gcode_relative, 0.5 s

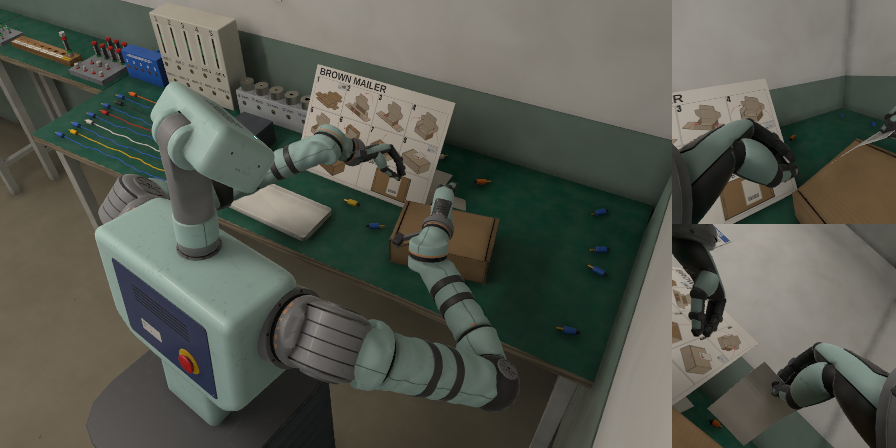R 601 -123 193, 80 24 -55, 53 15 84, 0, tips 13 37 103, 18 44 104, 3 43 105. L 617 19 177, 15 -63 -76, -99 -7 -14, 2, tips 13 -32 104, 18 -47 105, 3 -47 105. Base. Camera -262 -565 1037, 53 48 -70, 63 -77 -5

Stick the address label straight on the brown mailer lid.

T1 G91 G1 X8.4 Y0.6 Z-27.5 A0.0 B-0.3 C0.9 S0.0
T2 G91 G1 X-0.3 Y0.2 Z-0.4 A0.0 B0.0 C0.0 S3.8
